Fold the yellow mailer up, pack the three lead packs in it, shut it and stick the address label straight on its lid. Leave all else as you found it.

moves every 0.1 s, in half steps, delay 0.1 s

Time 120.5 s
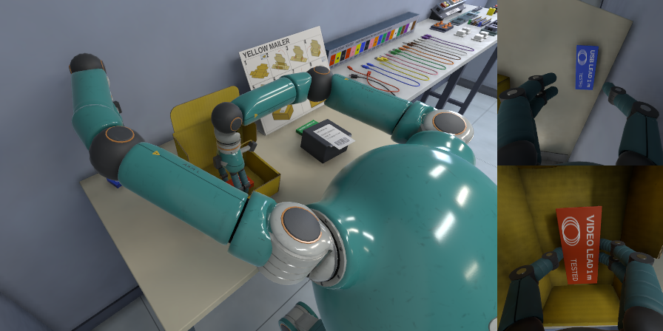C543 R488647392500600500561500421047t500469645i512533646m488533646e547590436 L407625410500600500419500559068t500543645i512457647m488458647e444576346

hold
hold
Rt500508498i500493499m500493499 L497526503m500499500
R502494501t500503500i500498500m500498500 L493552506
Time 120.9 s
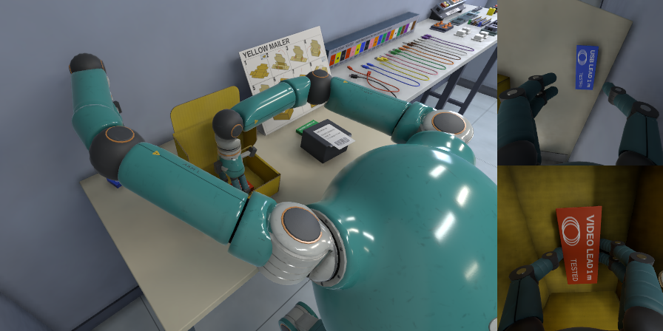C543 R488650391500600500562500421047t500469645i512533646m488533646e547591436 L407625410500600500419500559068t500543645i512457647m488458647e444576346

R503456499t500499500i500501500m500501500 L492562508
R503412497t500498500i500502500m500502500 L493558506
R509392495t500497500i500503500m500503500 L494556504
R520400493t500496500i500504500m500504500 L494556504
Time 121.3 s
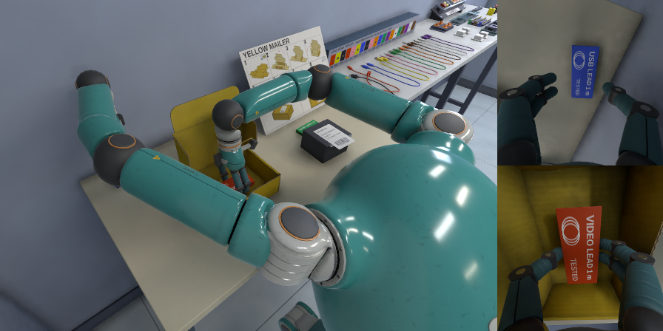C543 R488640391500600500562500421051t500467646i512535647m488534647e548586436 L406638412500600500419500559069t500543645i512457647m488457647e443581347

R554436485t500488500i500511500m500511500e527456518 L497550503
R587472484500502500500t500488500 L499542502
R603490497500506500500 L500530500
R602496516498512499500 L500518500
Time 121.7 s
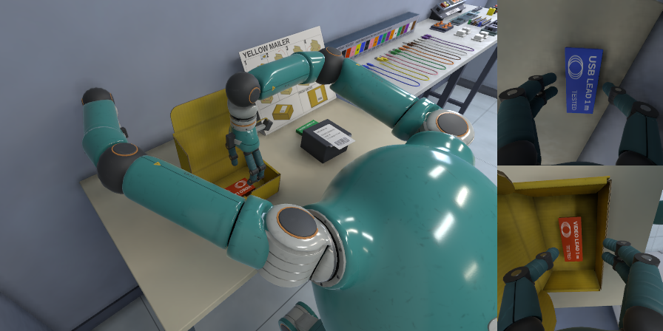C543 R499626389499600500561501421070t500457646i512543647m488543647e553577439 L405649412500600500419500559069t500543645i512457647m488457647e442587348

R597500538499520497500 L500510500
R589500557499526497500i500501500m500501500
R581500571499530497500
R574500578500534500500t500499500
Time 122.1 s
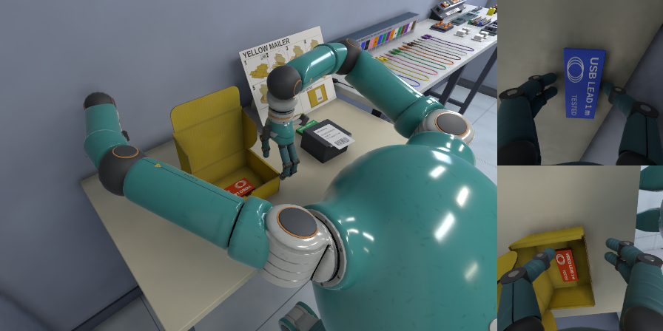C543 R521625396500600500550500413076t500453646i512546647m488546647e569576452 L405651412501600500419500559069t500543645i512458646m488457646e442588348

R562500586500542500500
R550498594499548497500
R543498600499552497500
R538500600501552498500
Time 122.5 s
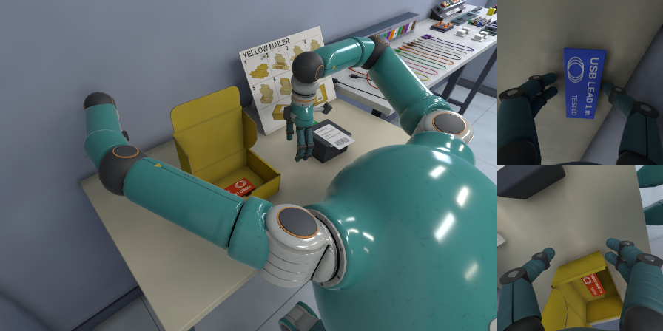C543 R535625415500600500521500402077t500452646i512546647m488546647e592577461 L405651412501600500419500559069t500543645i512458646m488457646e442588348

R538500602503554499500 Li500499500
R538500602502554501500e584494500
R538498600500552500500
R540498601500552500500
